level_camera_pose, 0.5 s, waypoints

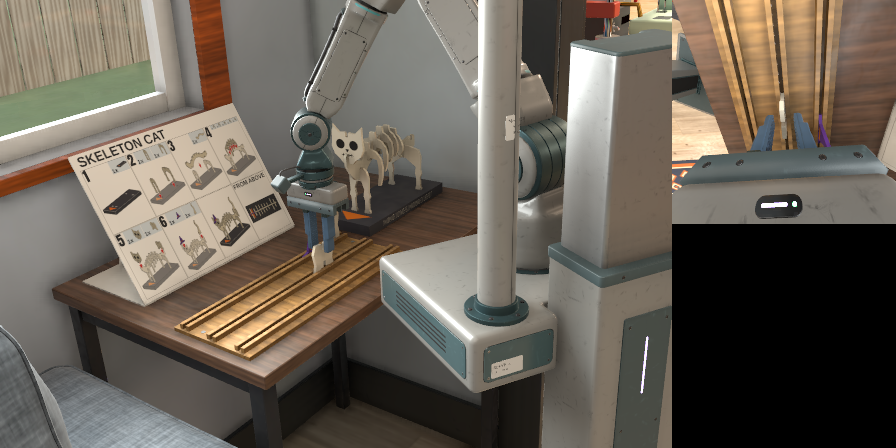R -69 604 1342, 0 100 -2, -79 1 61, 28. Base. Camera 1430, -3 39 92, 100 7 0
R483651586500600498421501561028 B500500500

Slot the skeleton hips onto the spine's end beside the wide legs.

R483653586500600498421501562028
